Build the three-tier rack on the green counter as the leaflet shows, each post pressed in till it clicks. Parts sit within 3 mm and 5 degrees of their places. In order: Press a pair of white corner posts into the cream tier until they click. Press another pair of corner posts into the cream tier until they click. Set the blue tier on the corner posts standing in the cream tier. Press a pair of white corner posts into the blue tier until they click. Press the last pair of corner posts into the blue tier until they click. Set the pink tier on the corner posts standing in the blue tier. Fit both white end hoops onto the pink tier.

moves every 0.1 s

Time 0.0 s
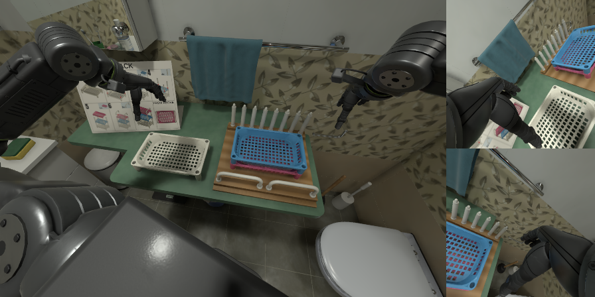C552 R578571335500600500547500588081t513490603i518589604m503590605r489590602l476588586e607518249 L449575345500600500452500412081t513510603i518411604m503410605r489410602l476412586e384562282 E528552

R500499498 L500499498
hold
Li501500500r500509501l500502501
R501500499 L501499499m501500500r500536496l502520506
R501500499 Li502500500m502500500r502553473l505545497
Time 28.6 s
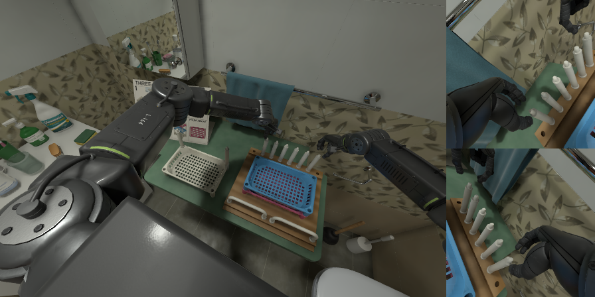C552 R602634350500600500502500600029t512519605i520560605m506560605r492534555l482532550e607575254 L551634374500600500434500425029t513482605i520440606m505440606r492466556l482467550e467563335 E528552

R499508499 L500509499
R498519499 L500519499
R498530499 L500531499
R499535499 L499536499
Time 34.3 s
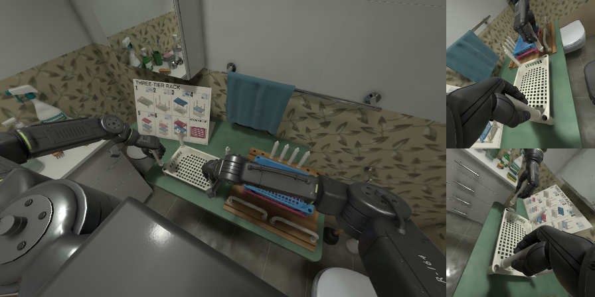C552 R490640321500600499435500576010t512528604i519549605m505551605r491536547l482535543e574585274 L433640347500600500403500477010t513473604i520450606m505449605r491464547l482465543e385559285 E528552

R501509498 Lt502485494i498510496e503498509
Lt502484494m500506497
hold
Rt502518494 Lt502482494i497511496m500507497
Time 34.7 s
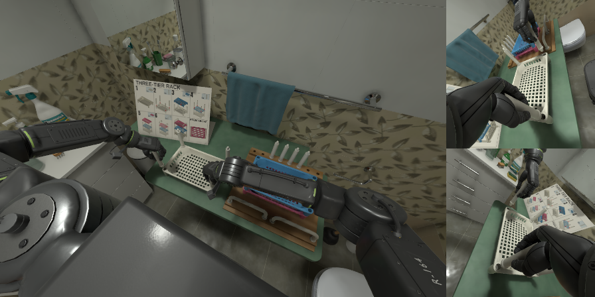C552 R490641321500600500435500576010t512528604i519549605m505551605r491536547l482535543e574588273 L432641347500600500403500477010t513473604i520450605m505450605r491464547l482465543e385558287 E528552

Lt502480492i497512495m500508496
Lt503479492i497513495
L502498498
R502499498t501516494i499493497m500492496 L503498498
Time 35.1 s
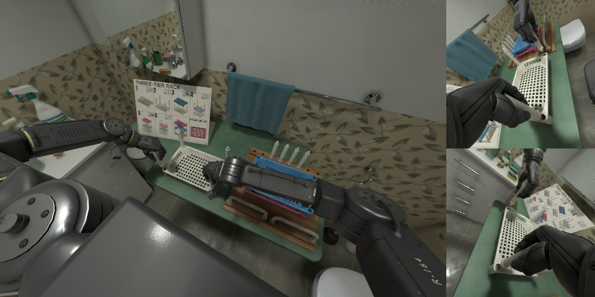C552 R490641321500600500435500576010t512527604i519549605m505551605r491536547l482535543e574588273 L433641347500600500403500477010t513473604i519450605m505450605r491464547l482465543e385558287 E528552

Rt501515494
Rt501515495
Rt502518493i499492497m499491496 Lt502480492i499512495m500507497
R500500499t503524490i498489496m499488495
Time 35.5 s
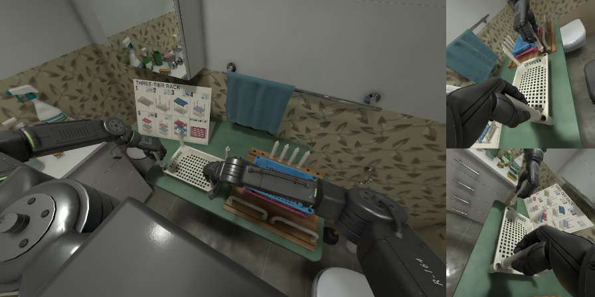C552 R490641321500600500435500576010t512528604i520549604m505551605r491536547l482535543e574588273 L433641347500600500403500477010t513473604i520450605m505450605r491464547l482465543e385558287 E528552

Rt503525489m499488494 Lt502481493
R500503499m499487494 L500502498
R499509499t503524490 L501509498
R499515499500500499500t503521492i499490496m500489495e492515494 L501514499e506496514
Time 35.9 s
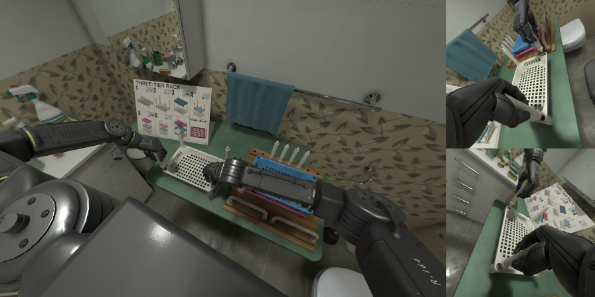C552 R490643322500600500435500576009t512528604i519549605m503551605r491536547l482535543e574589273 L433643347500600500403500477010t513472604i521451605m505450605r491464547l482465543e386558287 E528552

R499517499t502515495i499493497m501492496e491522490 L501517499t502483493i497511496e507495518
R499517498t501514496m501492497e491524487 L501517499m500506497e507496518
R500516498t501513496i499494498m501493497e492520489 L501516499t502483494
R500513498i499495498e494514491 L501512498t502481493m500507497
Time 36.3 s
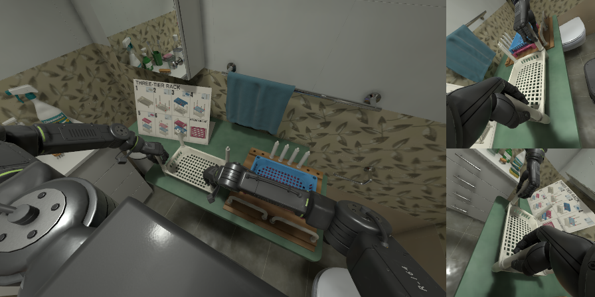C552 R490649321501600499435501576010t512527604i520549605m505551605r491536547l482535543e571596269 L433649347500600500403500477010t513473604i520451605m505449605r491464547l482465543e388557293 E528552

R500508498e496508495 L501507498t503480492i497512495m500508497
Rt501513496m500494497e497504498
Rt501515495i498494498m500492497 Lm499508497
Rt502519493i498492497m499490496 L500501499t503479492
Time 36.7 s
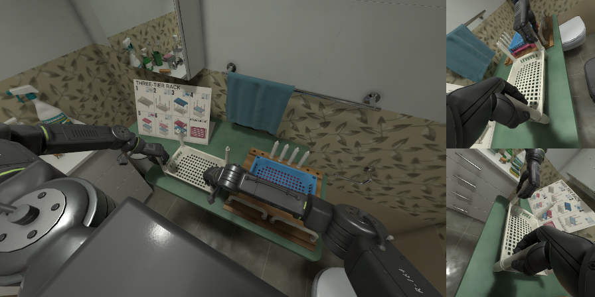C552 R489650322501600500435501576010t512527604i520549604m505551605r491536547l482535543e570598268 L433650348500600500403500477010t512473604i519451605m505450605r491464547l482465543e388557295 E528552

Rt503523490i498489496m499488495
R500503499 L500502499
R500505500e497505497 L500505500
R500508501e495509495 L500507500
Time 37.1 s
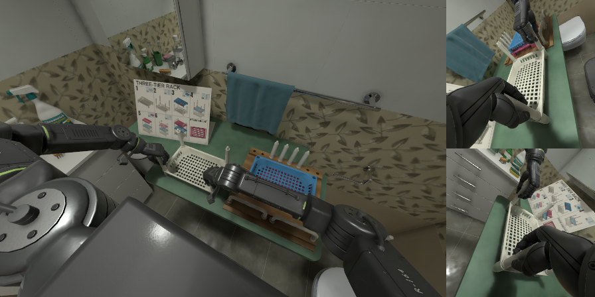C552 R489650322501600500435500576009t512528604i520548604m505551605r491536547l482535543e570599268 L433651348500600500403500477010t512473604i519451605m505450604r491464547l482465543e389557295 E528552

R501511501e494511493 L499510501
R501512501e495510493 L499511501t503478491i498513495m500508497
Re497507495 Lt503477491i499512496m500509496
Lt503476490
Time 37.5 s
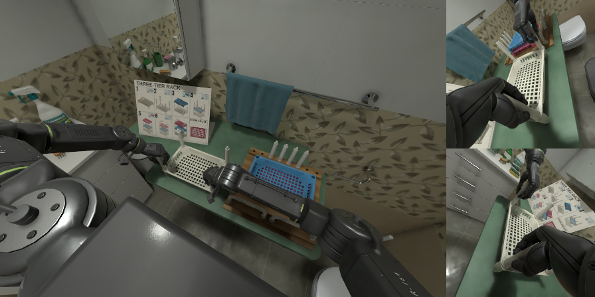C552 R489651324500600500435500576009t512527604i520547604m504551605r491536547l482535543e568601268 L433651350500600501403501477009t512473604i520452605m505450604r491464547l482465543e389557298 E528552

Rt504524490 Li498512495m500510496
R501508501 L500505500
R501504500t504525489 L500496499
R501501499 L500491498t503477491i497511496m500509496
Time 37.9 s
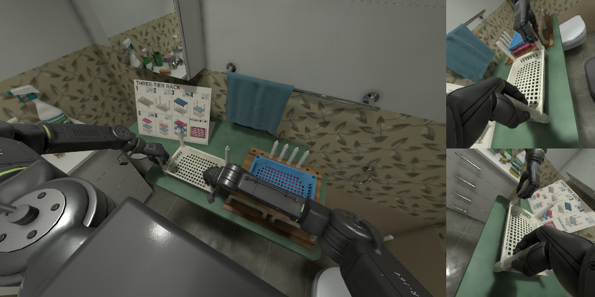C552 R489651323501600500435500576009t512527604i520547604m504550605r491536547l482535543e568601267 L433650348500600500403500477010t513473604i520451605m505450605r491464547l482465543e389557296 E528552

R501501499
L501493498t502479492
Rt503524490 Lt502481493i498511496m499509496
Lt502483494i499510496m499508497
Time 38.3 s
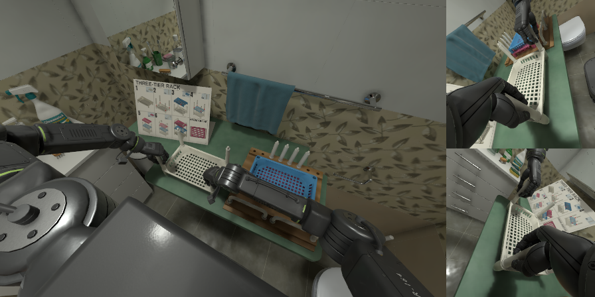C552 R490650322500600500435500576009t512528604i520548604m504551605r491536547l482535543e569601266 L433649347500600500403500477010t512473604i519450606m505450605r491464547l482465543e388557293 E528552

Rt503522491i498492497 L500498499t502484495m500507497
Lt502485495i499509497m500506497
R500500498t503521492i498493497m500490495 L500500499i498508497
R500495498 L500504499t501486495
R500493498t503520492 L500506499t501485495
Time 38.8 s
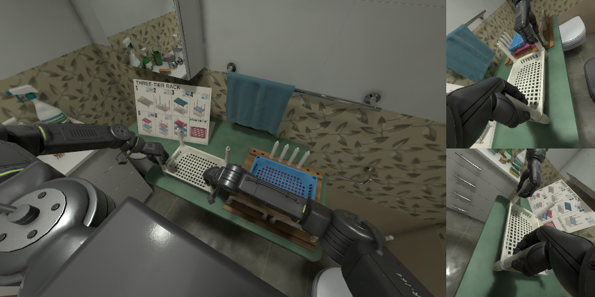C552 R489650321501600500435501576010t512528604i519549604m504551605r491536547l482535543e570601266 L433649347500600500403500477010t513473604i520450606m504450605r491464547l482465543e388557293 E528552

Rt503518494m500491496 L500505498t501483494i498510496m500507497
Rt502515495i499494498m500492497 Lt502482493i498511496
R501498499t502517494i499493497m500491496 Lt502480493m500508497
Rt503519493i499492497m500490496 Lt502480492i498511496
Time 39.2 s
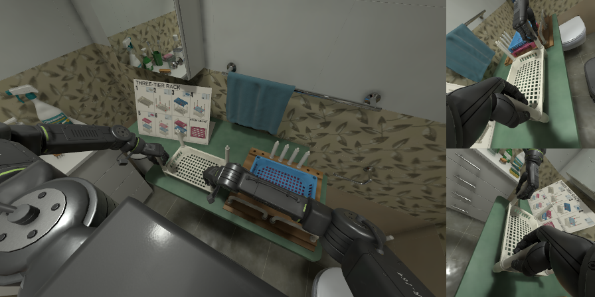C552 R489649321501600500435501576010t512528604i520549605m505551605r491536547l482535543e570600266 L433650347500600500403500477009t513472604i520451605m504450604r491464547l482465543e389557294 E528552

Rt503521492i498491497m500489495
Rt503523490i498490496m500488494
R500501499t502513496i499494498m500493497 Lt501489497i498506498m500505498
R500505499t500501500i500499500m500499500 Lt500499500i500501500m500501500
R501507498t500499500i500501500m500501500 L501500498t500501500i500499500m500499500
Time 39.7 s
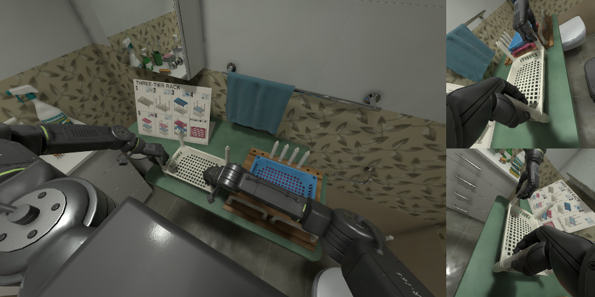C552 R489650322501600500435501576012t512526605i520549605m505552606r491536547l482535543e569601266 L433650347500600500403500477011t513474604i521450606m504449605r491464547l482465543e388557294 E528552

Rt500499500i500502500m500502500 Lt500501500i500499500m500498500
R500501499t500499500i500502500m500502500 L500500499t500502500i500498500m500498500
Rt500498500i500503500m500503500 L500499499t500502500i500497500m500497500
R500494499t500492500i500508500m500508500r500500501l500500501 L500493499t500508500i500490499m500492500r500500501l500500501
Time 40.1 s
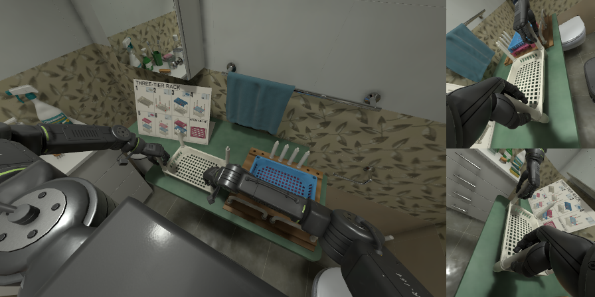C552 R489650322501600500435501576017t512524604i520552605m505555605r491536547l482535543e569601266 L433650347500600500403500477017t512476604i521447606m504446605r491464547l482465543e389557294 E528552

R500484499t501490500i500510500m500509500r500498505l500500503 L501483499t500508500i499489499m501491500r500502505l500502505
R500469499t501493500r500499504l500499503 L501468499i499492500r500501504l500501503e492493485
R501453498i500504500l501498505 L501452498t500503500r500501506l501502503
R505443498501499500500i500502500m501500500r500498503l501498503 L505443497l501501503
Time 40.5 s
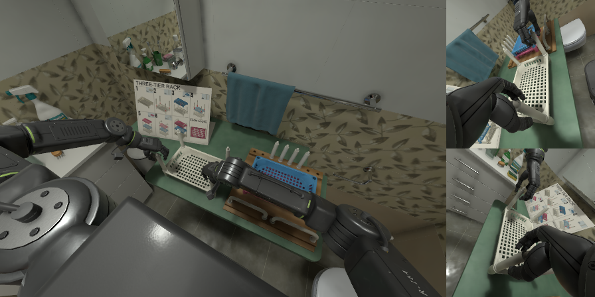C552 R490639321501600500435501576034t513516604i520562605m505563605r491535551l482533548e571598267 L434639347500600500403500477033t512483604i520437605m505438605r491466553l482467547e386555289 E528552

R514443497501498501500r500498503l501499502 L513442497500502500500r500501504
R529453497503497502500l500500502 L527452497501504501500m500499501r500500502
R547471496504495503500r500500502 L545470497502507502500l500500501
R561487495506493503500 L560486496503509502500l500500501
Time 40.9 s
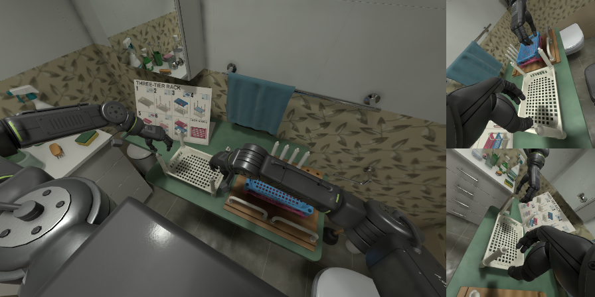C552 R501625321498600504432496573034t513515604i520562605m506562605r492533554l482533550e581592268 L444625347498600502402499482034t512484604i520437605m505437606r491466555l482467549e385553285 E528552

R568496494507492504500r500501501e559491466 L568495495503511502500
R570497494507492504500r500501501 L569497494503511501500
R569498493507493504500 L567497494504511501500
R569497494507493504500 L566496493504510501500
